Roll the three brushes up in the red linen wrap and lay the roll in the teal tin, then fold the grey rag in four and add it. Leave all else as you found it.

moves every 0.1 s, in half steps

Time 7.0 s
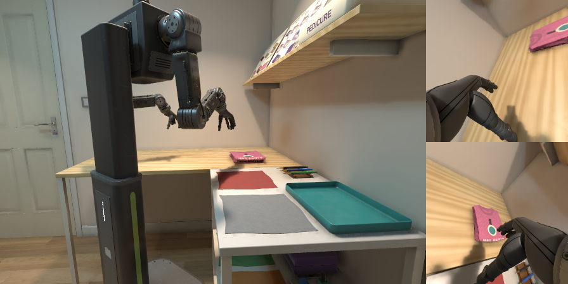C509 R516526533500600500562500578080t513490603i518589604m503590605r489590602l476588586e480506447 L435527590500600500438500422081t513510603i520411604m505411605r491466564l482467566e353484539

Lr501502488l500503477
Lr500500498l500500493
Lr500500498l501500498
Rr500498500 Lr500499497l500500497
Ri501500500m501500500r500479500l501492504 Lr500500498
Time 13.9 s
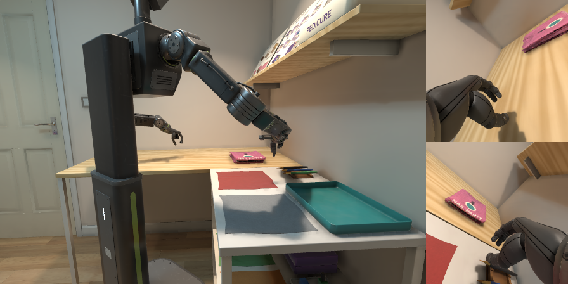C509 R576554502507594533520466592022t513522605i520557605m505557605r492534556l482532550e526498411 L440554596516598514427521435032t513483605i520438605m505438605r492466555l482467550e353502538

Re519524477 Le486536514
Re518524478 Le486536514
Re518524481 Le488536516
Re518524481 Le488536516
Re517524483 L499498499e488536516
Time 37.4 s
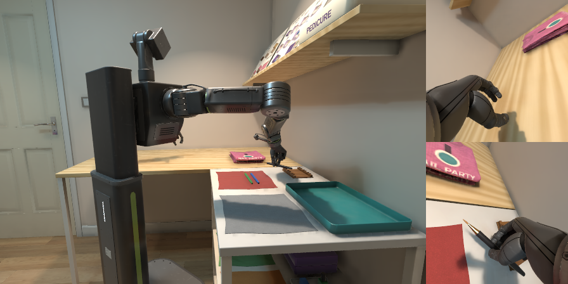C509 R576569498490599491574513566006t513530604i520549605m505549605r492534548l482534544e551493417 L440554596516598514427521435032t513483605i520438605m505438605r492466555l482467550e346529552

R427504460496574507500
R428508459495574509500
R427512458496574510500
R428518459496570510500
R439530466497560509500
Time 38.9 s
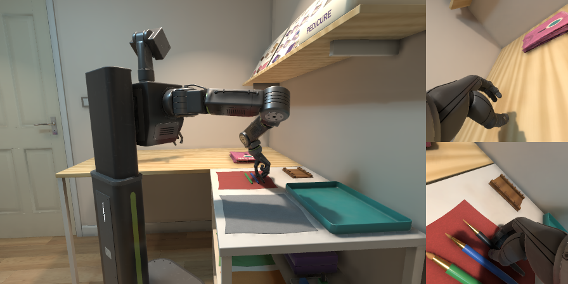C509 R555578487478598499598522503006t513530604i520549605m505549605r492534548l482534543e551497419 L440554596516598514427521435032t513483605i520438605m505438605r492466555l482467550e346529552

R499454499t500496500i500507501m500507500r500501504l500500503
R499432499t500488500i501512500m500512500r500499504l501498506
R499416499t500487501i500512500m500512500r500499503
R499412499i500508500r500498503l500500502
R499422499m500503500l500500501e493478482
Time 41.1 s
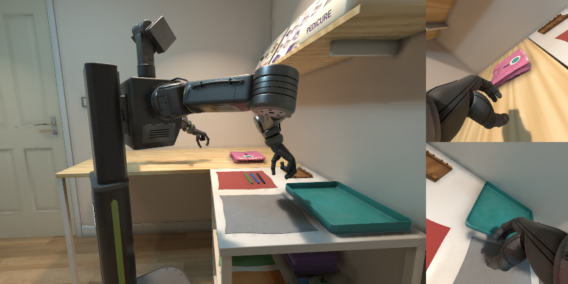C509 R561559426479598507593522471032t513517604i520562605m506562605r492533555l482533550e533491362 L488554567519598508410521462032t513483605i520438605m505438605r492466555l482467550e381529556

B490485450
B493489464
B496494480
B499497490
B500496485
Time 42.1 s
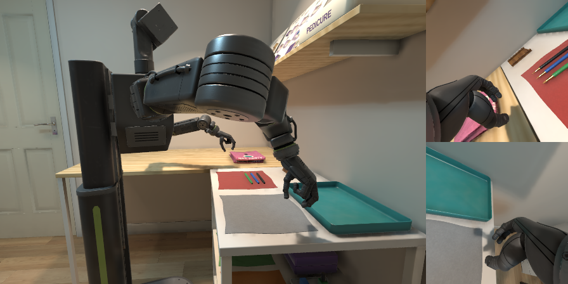C509 R553559373482598512580522445032t513517604i520562605m506562605r492533555l482533550e507491321 L525554529521598502403521490032t513483605i520438605m505438605r492466555l482467550e418529550

B496476431
B496478435
B497481444
B498485456
B499490471
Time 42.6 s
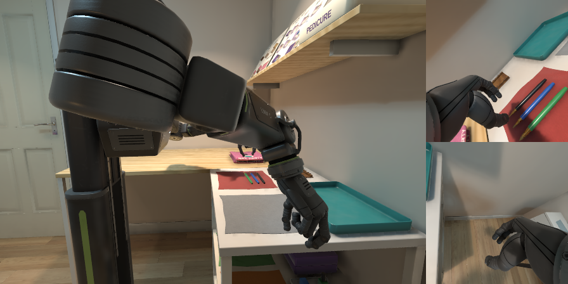C509 R540559338485597516567522429032t513517604i520562605m506562605r492533555l482533550e482491295 L544554497521598498403521511032t513483605i520438605m505438605r492466555l482467550e446529539

B499495486
hold
hold
hold
hold
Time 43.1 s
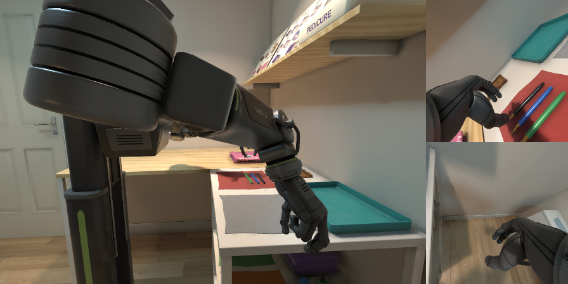C509 R539559337485598516566522428032t513517604i520562605m506562605r492533555l482533550e479491293 L545554495521598497403521512032t513483605i520438605m505438605r492466555l482467550e449529537

hold
R500500517500494500500 L507508507500502503500
R506500539499488499500 L520518517502504507500
R513504576497478497500e564488531 L540536533502508516500
R519506604496470496500e590474548 L557550544503512523500
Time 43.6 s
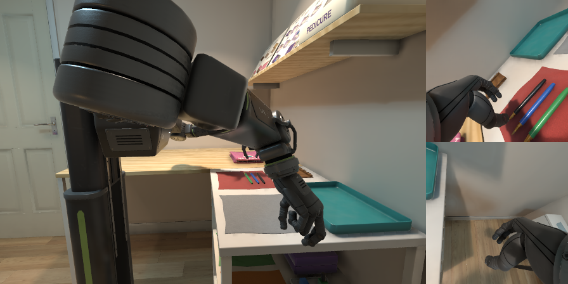C509 R540559344484598514571521433032t513517604i520562605m506562605r492533555l482533550e483491295 L549558498515599497402516514032t513483605i520438605m505438605r492466555l482467550e452529537

R522508627497462494500e609464569 L566562552506514525500
R524506640496458493500e616460584 L566564552506514525500
R524506645496456493500e612474591 L552556541506512520500
R524506648496456493500e605494598 L537542528503510514500
R523508649498454493500e594508601 L522526515
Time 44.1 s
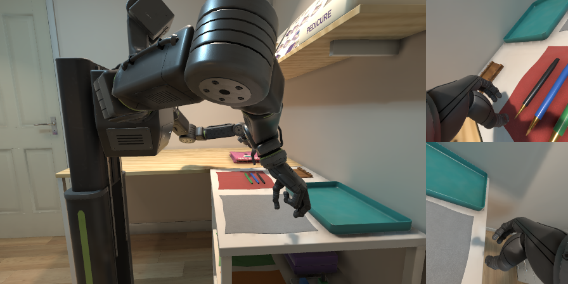C509 R545561371486599506588516455032t513517604i520562605m506562605r492533555l482533550e505485310 L559569507500600500403500523032t513483605i520438605m505438605r492466555l482467550e464531533

R521508651500454492500e586510607
R524508651500454492500e577508610
R524508651500454492500e569510616
R524510651500454492500e559516615
R526508649501456493500e549516611
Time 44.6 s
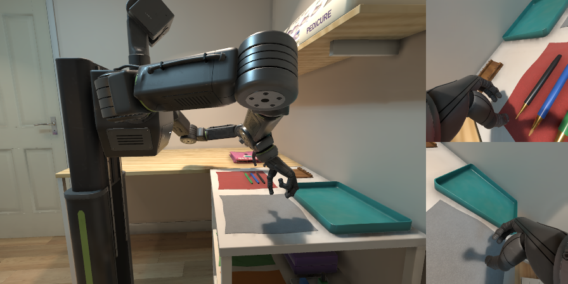C509 R551563401489599501598510485032t513517604i520562605m506562605r492533555l482533550e520486332 L560571508500600500403500524032t513483605i520438605m505438605r492466555l482467550e466532532

R524508645503456491500e540516614
R524510642503456491500
R522514638503458491500
R522516633503460491500
R522518627503460491500e512526600
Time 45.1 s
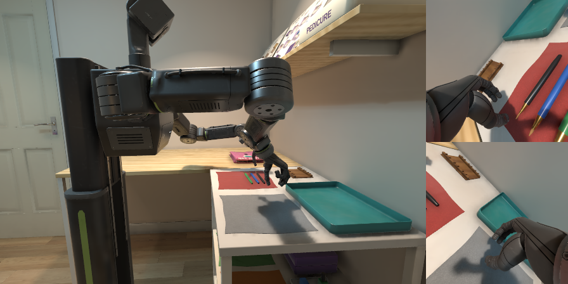C509 R555566429494600499599506513032t513517604i520562605m506562605r492533555l482533550e527490354 L560570508500600500403500524032t513483605i520438605m505438605r492466555l482467550e466532532

R521518625503460491500e505524596
R522518621504462493500e500526592
R521518617504464493500e496530593
R517514597504470493500e493528574
R514510572503478494500e493532554
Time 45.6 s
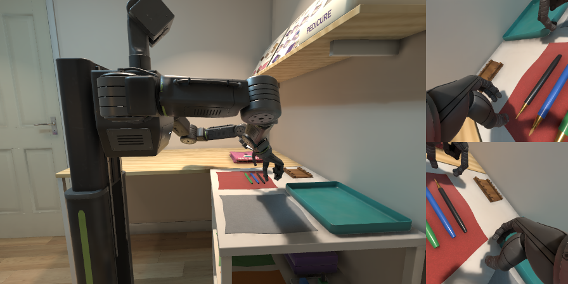C509 R559570452498600499593502537032t513517604i520562605m506562605r492533555l482533550e527495373 L560570508500600500403500524032t513483605i520438605m505438605r492466555l482467550e466532532

R509506542503486497500
hold
R501500504
hold
R499498499501500499500
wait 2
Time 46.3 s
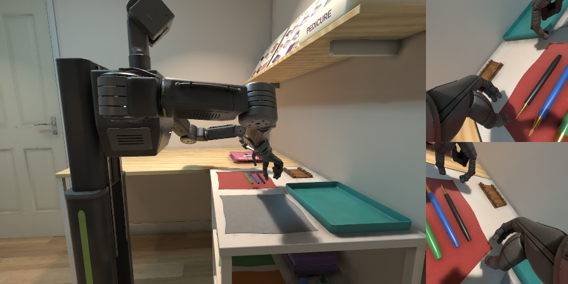C509 R560570456499600500591501541032t513517604i520562605m506562605r492533555l482533550e527498376 L560570508500600500403500524032t513483605i520438605m505438605r492466555l482467550e466532532

R499510504500498500500e497522503 L494510506500498500500
R499520510500496500500e494542506 L493520513
R497534517e490560513 L489534520500496500500
R499544518500496500500e486566514 L489542520500494500500
R497544514e486558514 L492542514
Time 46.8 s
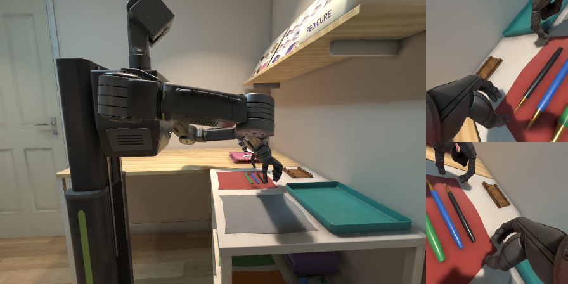C509 R561575458499600500590501543032t513517604i520562605m506562605r492533555l482533550e525505377 L559575510500600500402500522032t513483605i520438605m505438605r492466555l482467550e464533532

R499536507e487548507 L493536507
R499524501 L496522501
L497512500
R497506497
hold
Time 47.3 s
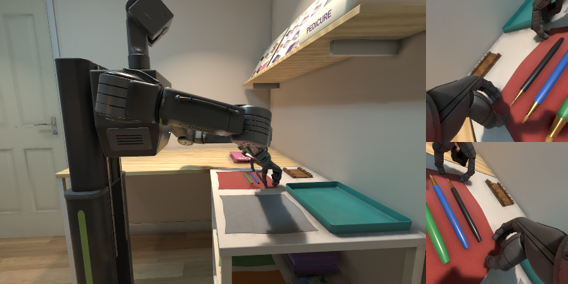C509 R560579459500600500590500544032t513517604i520562605m505562605r492533555l482533550e524511378 L559579511500600500402500521032t513483604i520438605m505438605r492466555l482467550e463534532

Ri500499500
L499506499501500501500
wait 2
Rt500502500i500498500m500498500 Lt500497500i500503500m500502500
Rt500504500i500496500m500496500 Lt500495500i500505500m500505500
hold
Rt500504500i500496500m500496500 Lt500495500i500505500m500505500
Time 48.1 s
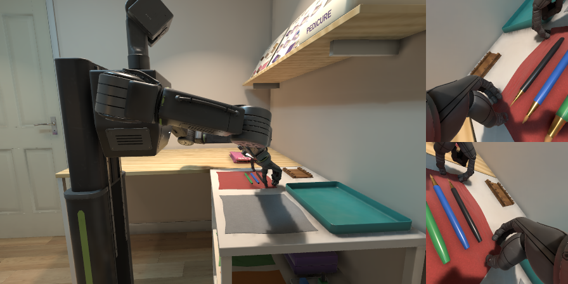C509 R560579459500600500590500544027t512519604i520560605m506559605r492533555l482533550e524511378 L559579511500600500402500521025t512480605i520442605m505443605r492466555l482467550e463534532

Rt500504500i500496500m500496500 Lt500495500i500505500m500505500
Rt500504500i500496500m500496500 Lt500495500i500505500m500505500
Rt500504500i500496500m500496500 Lt500495500i500505500m500505500
Rt500505500i500495500m500496500 Lt500495500i500506500m500505500
Rm500496500 Lt500494500i500506500m500505500
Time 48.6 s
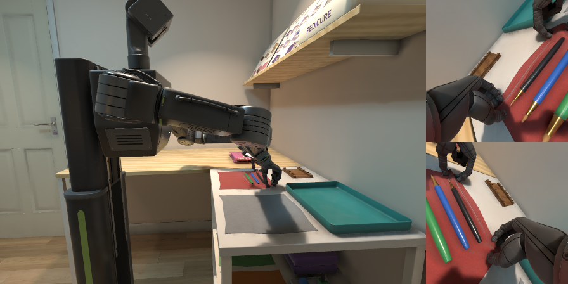C509 R560579459500600500590500544018t512524605i520556605m506553605r492533555l482533550e524511378 L559579511500600500402500521014t512475605i520448606m505450605r492466555l482467550e463534532

Rt500505500i500495500m500496500 Lt500494500i500506500m500505500
Rt500505500i499494500m500496500 Lt500493500i500507500m500505500
Rt500505500m500495500 Lt500493499i499507499m500505500
Rt500505500m500495500 Lt500493499i499508499m500505500
Rt500505500i500499499m500495500 Lt500494500i499506499m500505500
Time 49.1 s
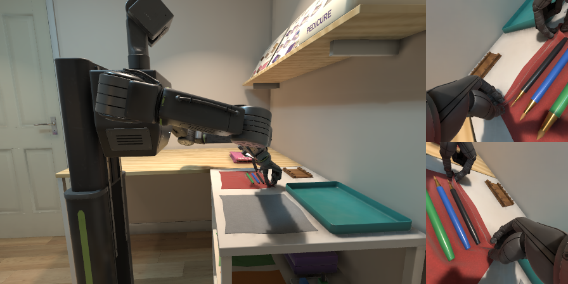C509 R561579460500600501590500544007t513530605i520552606m506546605r492533555l482533550e524511378 L559579511500600500402500521000t512468605i520455606m506457606r492466555l482467550e463534532

Rt500505500m500495500 Lt500495500i500502499m500505500
Rt500505500m500495500 Lt500493499m500502499
Rt500506500m500495500 Lt501487496i498507498m499506497r500500499l500500499
Rt500506500m500494500 Lt502477490i496512496m498511494r500500497l500500498
Rt500509497i499497500m499496498 Lt504470484i495516493m498515491l501500498
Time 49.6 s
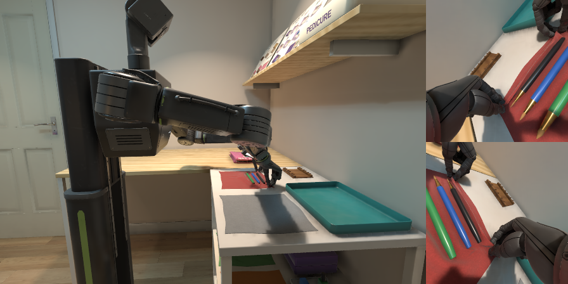C509 R560579459500600500590500544001t513533606i520551605m506542606r492533555l482533550e524511378 L559579511500600500402500521000t513467606i519457606m507457606r492466554l482467549e463534532

Rt501520492i498491498m498490495r500501498l500500498 Li496516493l501500498
Rt503531485i497485495m497485491r500500497l501500498 Lm497515492r500500498l501499498
Rt503532485i498487495m498483491 Lr500500498
Rr500500498l501500498 Li496515493r500500498l500500498
Rr500500498 Lt504470485r500500498l500500498
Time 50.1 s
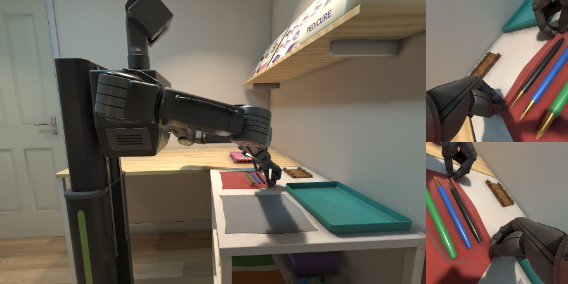C509 R560579460500600500590500544000t514535606i520547604m505543606r492534552l483533547e524511379 L559579511500600500402500521000t512467605i520458605m505459605r492466551l482467546e464534532

R499506496500500500500r500500498l500500498 L499504501r500500498
R499496496r500500498l500500498e498510493 L496494501r500500498l500500498
R497482494r500500498e500512489 L496482501r500499498
R493468493r500500498l500500498 L490466502l500499498
R484456493r499501498 L483454500
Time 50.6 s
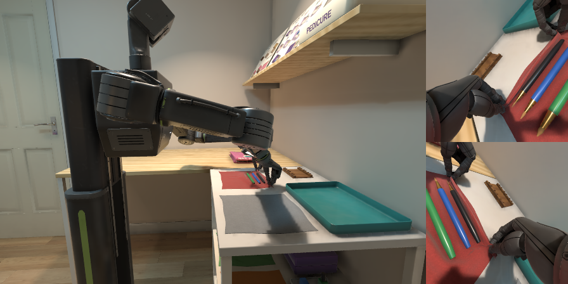C509 R560576459499600500590501544000t515536605i520548605m505541606r492533549l482533545e524512377 L558576511500600500402500521000t513466605i520458605m505459606r492465548l482466544e463533532

R470452494t502530485l500501498 L470450499r499499499
R460456495 L458456498l500499499
R449468495r500501499 L446468498
R438482496l500501499e504484493 L438482498r500499499
R435500496r500501499e503490497 L436500497
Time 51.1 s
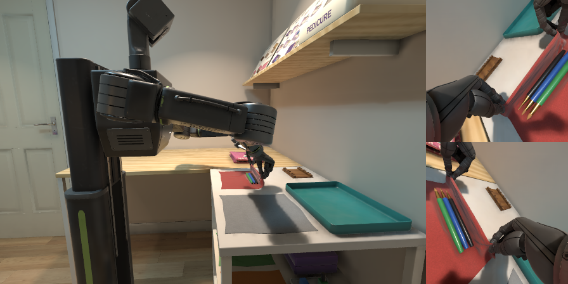C509 R551570459500600500590500544000t515537605i520548605m505541606r492535548l482534543e525509374 L550570511500600500402500520000t513466605i520458605m505459606r491464547l482465542e456527538

R438514496r500501499 L438514496
R446528495 L446528495
R456534497 L456534497
R467536496 L466536498
R476534496 L474532498
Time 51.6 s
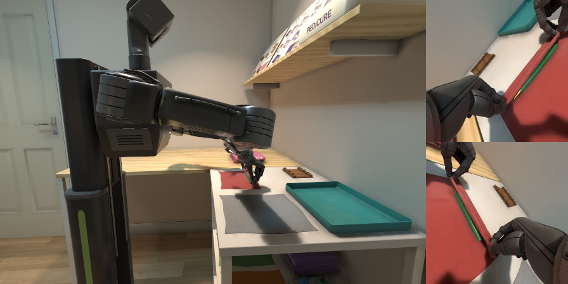C509 R542575458500600500590500544000t515537605i520548605m505541606r492536547l482535543e525511374 L541575511500600500402500520000t513466605i520458605m505459606r492464547l482465542e448522541

R484524496 L483522497
L490512499
hold
hold
hold
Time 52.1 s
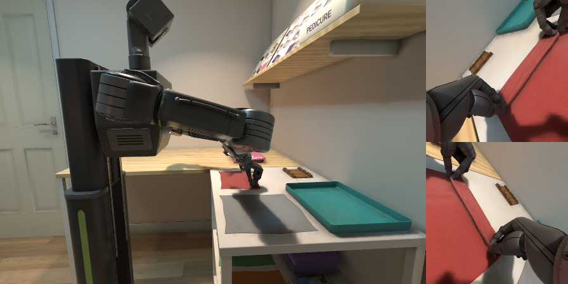C509 R541578458500600500590500544000t515537605i520548605m505541606r492536547l482535543e524513374 L539578511500600500402500521000t513466605i520458605m505459606r492464547l482465542e447522541

hold
hold
hold
hold
hold
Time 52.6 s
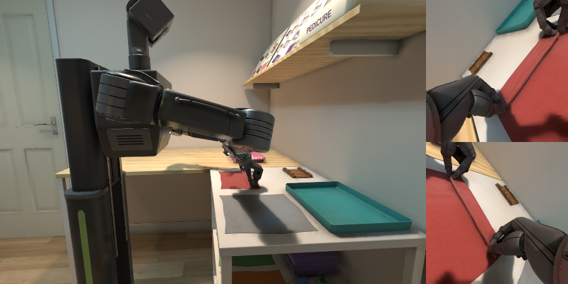C509 R541578458500600500590500544000t515537605i520548605m505541606r492536547l482535543e524513374 L539578511500600500402500521000t513466605i520458605m505459606r492464547l482465542e447522541

hold
hold
R500490497 L499490499
R499478499t500523489i498491496m499490493r500500501l500500501 L497478500t503476489i497510496m499509494r500500501l500500501
R491460497t499503497i499501499m500504498r500500503l500500503 L492460500t501494496i500495500m500495498r500500503l501502502
R480450498500498500500t497484499i500511500m500519500r500498507l501498505e507472498 L480448500500502500500t500512499i500484500m500484500r500501505l501502506
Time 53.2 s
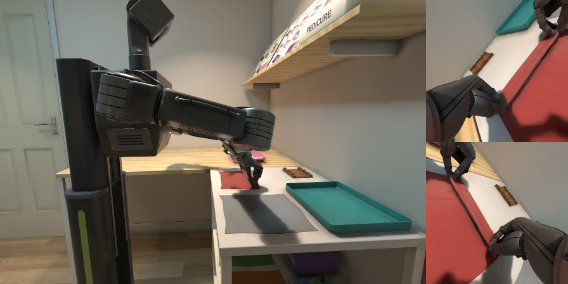C509 R541575458499600500590500544000t516538605i520549605m505542606r492536548l482535544e524512374 L539575511500600500402500521000t514466605i521458606m507458605r492464548l482465543e447520541

R453456497500496500500t497479500i500513501m500517500r500499504l500499504e506472500 L453456497500504500500t499517499i499481500m498481500r500502507l501502506e466438520
R426468499500494500500t497477500i500512501m500519500e507466510 L426470493500508500500t499519500i499483499m499482501e434470506
R404486499500492500500t499488500i500505500m500508499r500500502l500500501e505464521 L405486492500510500500t499510500i499490499m500491500l500500502e405508489
R392498499500492500500t500496500l500500501e499488524 L394496495500510500500i500497499m500497500l500500501
R402506498500492500500l500500501e493516519 L401504499500508500500m500501500r500500501l500500501
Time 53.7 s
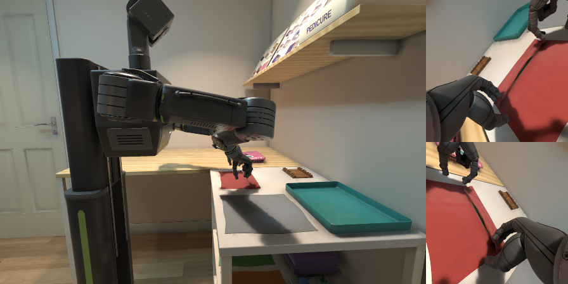C509 R527570458500600500588500547034t512516604i520562605m505562605r492534553l482533548e526506375 L526570510500600500403500525033t513483604i520438605m505437605r492466555l482467549e434516542

R421510496t500501500m500499500r500500502l500500501e490536510 L419508500501506501500m500501500
R448508497l500500501e490536507 L448508500
Re493526504
Rl501499501 L487502499
hold
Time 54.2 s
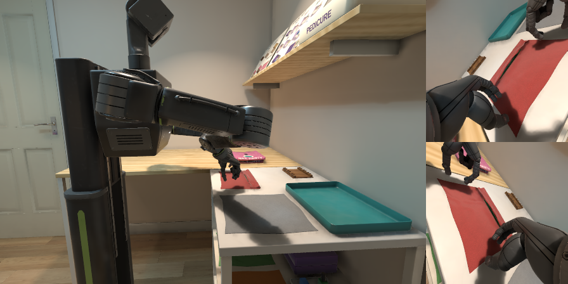C509 R517571458500600500587500549032t513517604i520562605m505562605r492534555l482533549e524512377 L516571510500600500404500528033t512483604i520438605m505438605r492466555l482467550e423519537

hold
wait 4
R499500496 L499498496
hold
hold
hold
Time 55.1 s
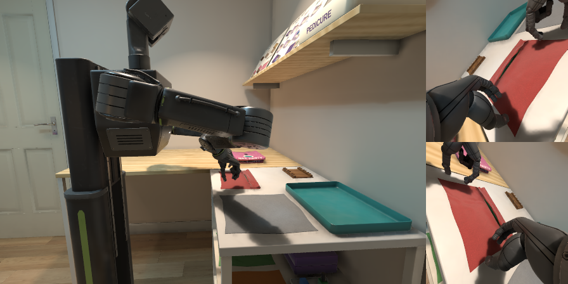C509 R517571458500600500587500549032t513517604i520562605m505562605r492534555l482532550e524512376 L515571510500600500404499528033t512483604i520438605m505438605r492466555l482467550e422519537

R499500499 L499500499500502500500
R496508501 L499510499
R492520503500502500500 L496520499500504500500
R489532506 L494532500
R489540506500504500500e486536512 L494540500
R492538503e486540506 L496538499500502500500
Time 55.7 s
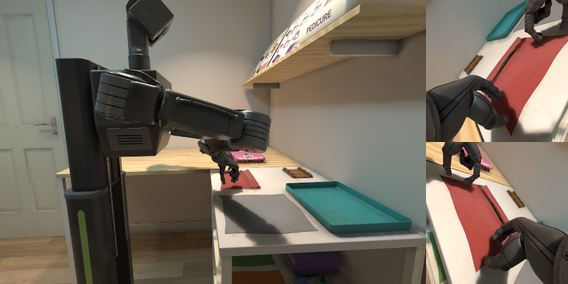C509 R516575459499600500588501548032t513517604i520562605m505562605r492534555l482532550e523515378 L515576510499600500404499530033t512483604i520438605m505438605r492466555l482467550e423520537

R494532500e486540500 L497532500
R499520499 L499520499
R499510499
hold
Lt501497500m500501500
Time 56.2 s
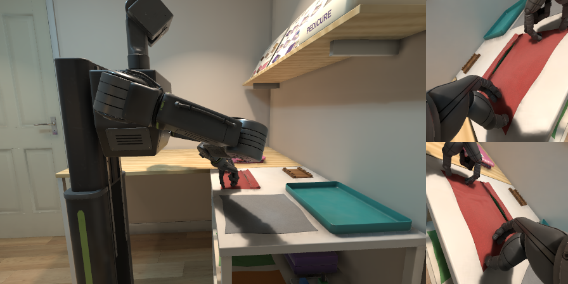C509 R515579459500600500588500547032t512517604i520562605m505561605r492534555l482532550e521520378 L515579510500600500405500530032t512484604i520439605m505439605r492466555l482467550e423521537

Lt501492499i499503500m500503499r500500498l500500498
Rt500501500 Lt502486498i499505500m500506499
Rm500501501 Li499506500r500500497l501500498
Lt501493499l501499498
Ri500500501 Lt500499500m500502500r500500498
